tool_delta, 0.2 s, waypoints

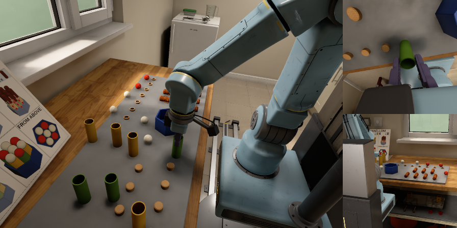R 51 406 427, -1 100 0, 24 0 97, 30. Base. Camera 495, 5 59 81, 100 -8 0

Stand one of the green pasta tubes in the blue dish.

R501501487500500500497
